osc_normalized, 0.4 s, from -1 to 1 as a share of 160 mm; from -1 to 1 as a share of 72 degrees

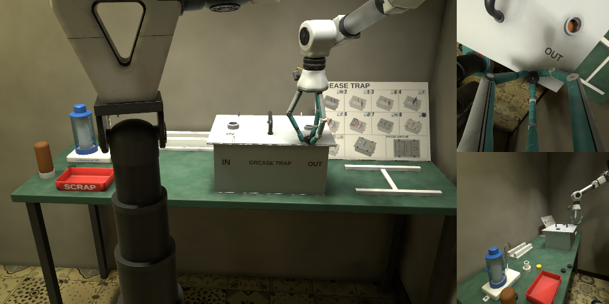R 202 -494 197, 0 0 -100, -30 -95 0, 22, tips 0 -18 199, 15 8 199, -15 8 199. Base. Camera -801 -38 610, 90 -19 -39, -22 -98 -1

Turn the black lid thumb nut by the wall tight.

[0.000, 0.002, -0.001, -0.005, -0.001, -0.654, 0.92, 0.000, 0.000, 0.000, 0.000, 0.000, 0.000, 0.007, 0.001, -0.003, 0.000, 0.000, 0.000]
